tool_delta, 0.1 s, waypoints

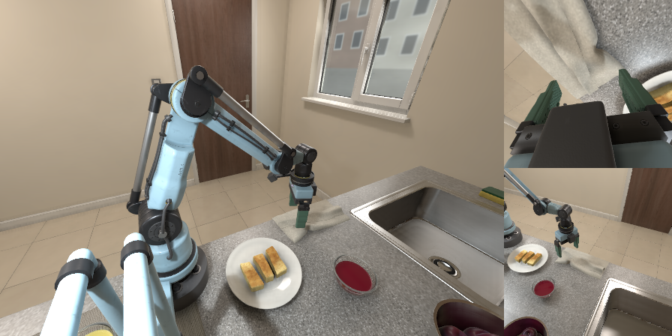R 148 432 490, 0 100 0, 2 0 -100, 94. Camera 1404, 0 47 88, 100 0 0

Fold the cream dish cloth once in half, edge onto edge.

R553503495500500569500
